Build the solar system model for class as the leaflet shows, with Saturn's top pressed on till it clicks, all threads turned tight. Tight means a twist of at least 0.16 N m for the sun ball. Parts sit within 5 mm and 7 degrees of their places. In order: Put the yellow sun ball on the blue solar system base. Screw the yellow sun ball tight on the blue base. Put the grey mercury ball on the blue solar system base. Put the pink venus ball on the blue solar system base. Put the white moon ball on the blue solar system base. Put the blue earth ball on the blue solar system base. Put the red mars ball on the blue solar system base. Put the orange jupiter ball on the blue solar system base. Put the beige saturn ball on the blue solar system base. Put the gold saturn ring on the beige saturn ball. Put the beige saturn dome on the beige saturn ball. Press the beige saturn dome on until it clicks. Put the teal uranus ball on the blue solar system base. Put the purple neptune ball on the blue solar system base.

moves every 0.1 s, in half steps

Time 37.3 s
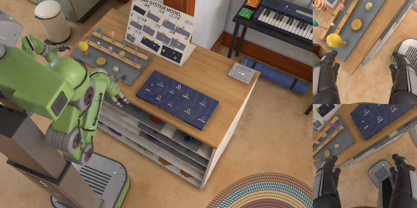C558 R446802454514591539546529416126t518426647i518574647m482574647r482426647e415784368 L365821519540587528505528404126t518574647i518426647m482426647r482574647e333801433

Lt500499500i500501500m500501500r500499500
R507498514 L496502507500504503500t500494500i500506500m500506500r500494500
R519496540500502500500 L490506521504510508500t500488500i500512500m500512500r500488500
R533494567500504500500 L484508534504514511500t500489500i500512500m500512500r500488500
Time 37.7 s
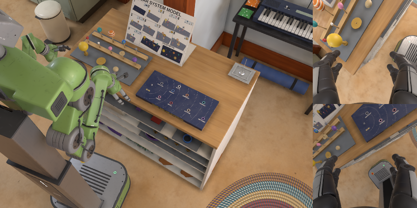C558 R448801460514591539545529416126t518426647i518574647m482574647r482426647e416785372 L364822521538588528500530405114t518565647i518435647m482435647r482565647e334801435

R544494584500504500500 L484508541505518512500t500491500i500511500m500511500r500489500
R553494592500506500500 L480510546506520515500t500494500i500511500m500511500r500489500
R562492591501508498500 L476508547504522517500t500495500i500511500m500511500r500489500
R570490585501510498500 L470504551506526518500t500495500i500509500m500509500r500491500
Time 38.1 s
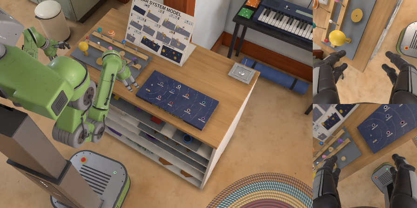C558 R458801476515591538542529414126t518426647i518574647m482574647r482426647e424787394 L360824530533591525485532406094t518557647i518447647m482447647r482553647e334800445

R575490576501512498500 L469502552506528518500t500493500i500504500m500504500r500496500
R581490571503514500500 L467498551504530519500t500492500i500503500m500503500r500497500
R586492565503514500500 L466494553504530519500t500499500i500507500m500507500r500493500
R595494552501516498500 L465492551503530518500t500490500i500523498m500523498r500477498
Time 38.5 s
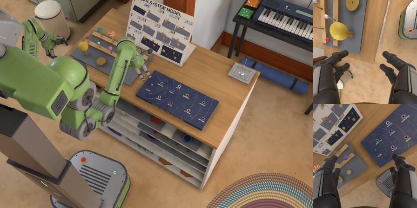C558 R477799494519591536533529410126t518426647i518574647m482574647r482426647e433785412 L352824543525594521458531414080t518550647i518454647m482454647r482546647e334797457

R601498533501518498500 L466490547503530518500t500499500i500499500m500499500r500501500
R599500500501520498500 L463486544501530517500t500499500i500494500m500494500r500506500
R595498462503524497500 L462482542501530517500
R588498436503526497500 L461478537500532516500
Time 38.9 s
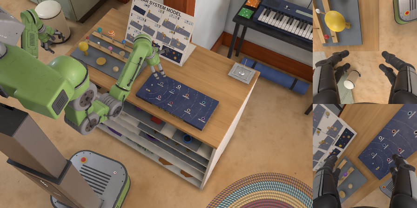C558 R497799492525591533519529406126t518426647i518574647m482574647r482426647e442782419 L344821552518597517437525426078t518548647i518453647m482453647r482547647e333792469

R586498423501528498500 L460476535500532516500
R583498421500528500500 L459472533498532514500i500499500
R578500420498528499500 L460472532498532514500
R572500417498528499500 L461470530497534513500
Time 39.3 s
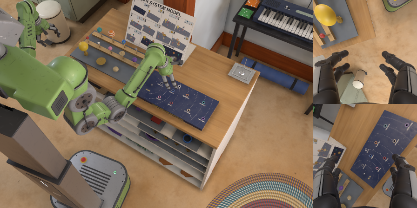C558 R515799476530591528500529404126t518426647i518574647m482574647r482426647e446782416 L336816559512599512419516443080t518548647i518452647m482453647r482547647e331786480

R568500413498528499500 L460468526497534513500
R566498409498528499500 L458464522495532512500
R562500405498526499500 L459464518495532512500
R556498403500526497500 L461462512495532512500
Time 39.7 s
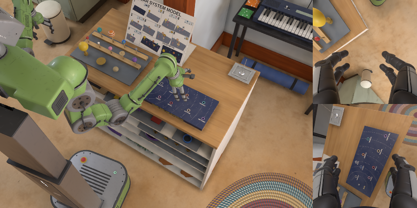C558 R528799457535591521482529406126t518426647i518574647m482574647r482426647e449782411 L327809564506600506407508464080t518548647i518452647m482453647r482547647e329778488

R550500401498528499500 L464464509495530509500
R546500402500528500500 L466468506494526508500
R539498407500524500500 L472472502495522506500
R529498420498520499500 L476474501495520506500
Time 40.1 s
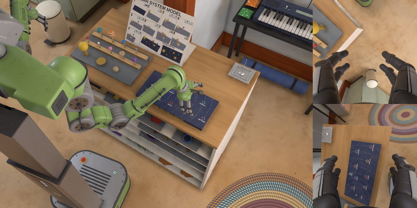C558 R538799437539591515465530411126t518426647i518574647m482574647r482426647e451783406 L321803565502600502402502481080t518548647i518452647m482453647r482547647e327770493

R520500436498516499500 L479476500496518505500
R514500459498512499500 L483482499497512503500
hold
hold
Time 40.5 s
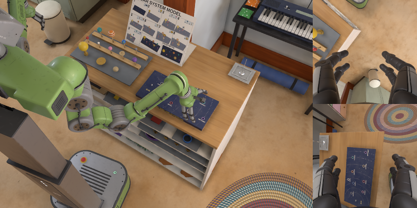C558 R540799431540591512459529414126t518426647i518574647m482574647r482426647e452783404 L318800565500600500401500488080t518548647i518452647m482453647r482547647e326766494

hold
hold
hold
R498498496
L498496496
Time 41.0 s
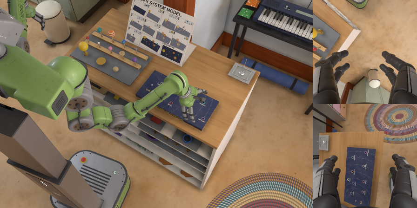C558 R540799431540591512459529413126t518426647i518574647m482574647r482426647e452783404 L318801566500600500401500488080t518548647i518452647m482453647r482547647e326766494

R498498496
hold
L500498497
hold
B500499499
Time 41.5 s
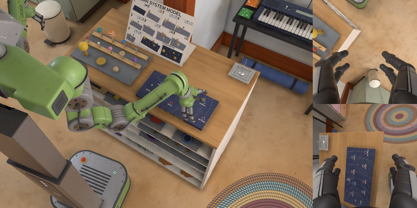C558 R540799430540591512459529414126t518426647i518574647m482574647r482426647e452783404 L318800565500600500401500488080t518548647i518452647m482453647r482547647e326766494

B501491494
B503478485
B504464476
B504454469
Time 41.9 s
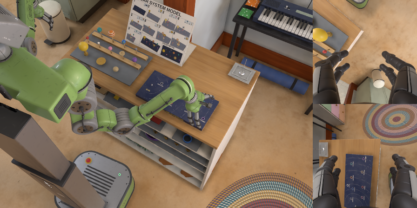C558 R550798420542591509455529416126t518426647i518574647m482574647r482426647e460783399 L335801566501600500400501493080t518548647i518452647m482453647r482547647e338766493

B505448465
B505446464
B505450466
B504460473
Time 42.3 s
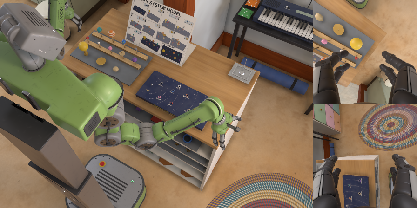C558 R575800394541591506447529421126t518426647i518574647m482574647r482426647e480783383 L376800561499600500400499503080t518548647i518452647m482453647r482547647e368766490

B503473482
B501488491
hold
hold
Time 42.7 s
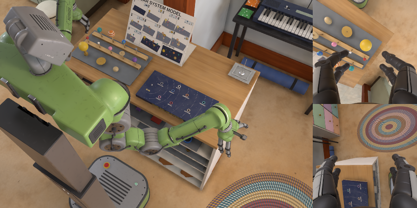C558 R578799388542591505445529422126t518426647i518574647m482574647r482426647e486783378 L382800560500600500400500505080t518548647i518452647m482453647r482547647e378766488

hold
hold
hold
hold
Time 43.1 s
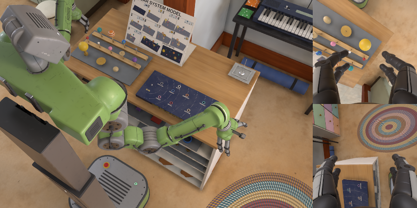C558 R578799389542591504445529422126t518426647i518574647m482574647r482426647e487783378 L382800560500600500400500505080t518548647i518452647m482453647r482547647e378766488

hold
hold
hold
hold
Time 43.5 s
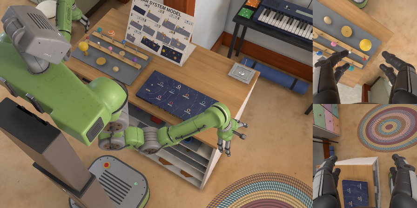C558 R578799389542591505445529422126t518426647i518574647m482574647r482426647e487783378 L382800560500600500400500505080t518548647i518452647m482453647r482547647e378766488

L494510500
L492520501500498500500
L493526499e494512500
L496524499e497508497
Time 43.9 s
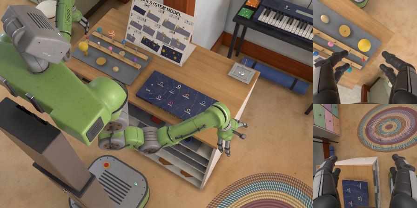C558 R578799389542591504445529422126t518426647i518574647m482574647r482426647e487782378 L381805560500600500400500505080t518548647i518452647m482453647r482547647e378768488

L498516499501500498500e497504497
L498508499e498502499
Le500500500
L498500496
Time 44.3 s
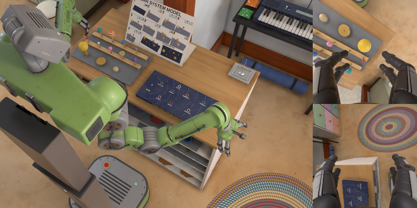C558 R578799389542591504445529422126t518426647i518574647m482574647r482426647e486782378 L381806561500600500400500504080t518548647i518452647m482453647r482547647e377768487

hold
hold
hold
L500524494t500494500i500505500m500505500r500495500
L501552490t500489500i500511500m500510500r500490500
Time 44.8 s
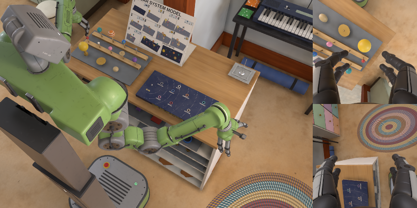C558 R578799389542591504445529422126t518426647i518574647m482574647r482426647e487782378 L381808560500600500400500505078t518547647i518453647m482453647r482547647e377769487

L503576487t500493500i500510500
L503586487t500501500i500501500m500501500r500499500
L502584488t500499500i500502500m500503500r500497500
L499574492t500495499i500508499m500508499r500492499
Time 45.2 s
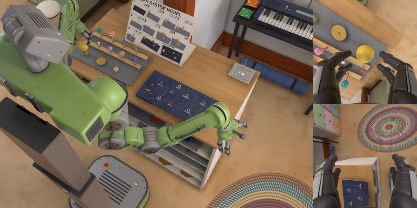C558 R578799389542591504445529422126t518426647i518574647m482574647r482426647e487782378 L382825558500600499400500504065t518542647i518460647m482460647r482540647e377777483

L498556496t500483497i500524496m500523496r500477496
L498538496t500498500i500501500m500501500r500499500
L500518497m500494501r500506501
Li500490501m500490501r500508501
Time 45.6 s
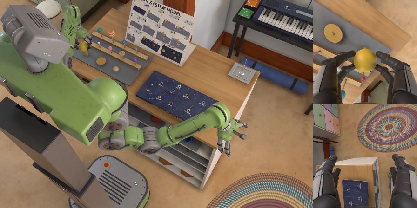C558 R578799388542591505445529422126t518426647i518574647m482574647r482426647e486782378 L382834557500600500400500504051t518535647i518467646m482467646r482534646e377779481

Lm500495500
Li500498500r500501500
hold
Lm500501500
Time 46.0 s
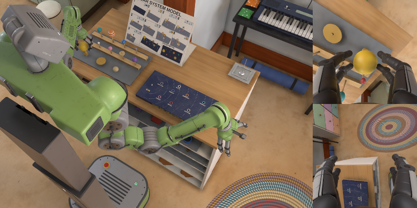C558 R578799389542591504445529422126t518426647i518574647m482574647r482426647e487782378 L382834558500600500400500504058t518537647i518462646m482462646r482537647e377780481

hold
Lt500495500i500505500m500505500r500495500
hold
Lt500494500i500505500m500505500r500495500
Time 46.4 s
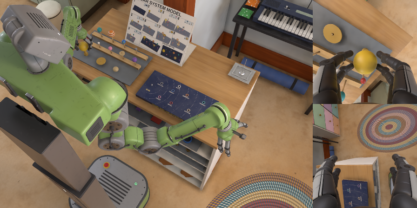C558 R578799389542591504445529422126t518426647i518574647m482574647r482426647e487782378 L382834558500600500400500504052t518534647i518465647m482466646r482534647e377780481

Lt500494500i500505500m500505500r500495500
Lt500494500i500505500m500505500r500495500
Lt500494500i500505500m500505500r500495500
Lt500500499i500501500m500499500r500500499
Lt500495499i500506499m500507499r500494499
Lt500490497i500513497m500514497r500487497
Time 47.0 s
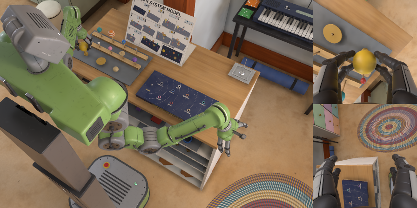C558 R578799389542591504445529422126t518426647i518574647m482574647r482426647e487782378 L382834558500600500400500504042t519528647i518470647m482469647r482530646e377780481

Lt500486496i500518495m500519495r500482495
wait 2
L498488499r500484496
L498478499
L498464499
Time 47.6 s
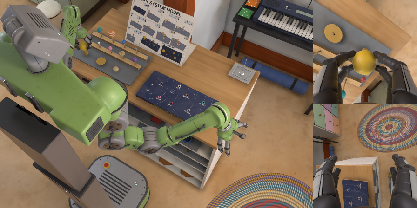C558 R578799389542591504445529422126t518426647i518574647m482574647r482426647e487782378 L382832558500600500400500505039t519527646i518471646m482470646r482529646e377779481

L503454497
L523440504500504500500
L549432510500510500500
L573434509500516500500
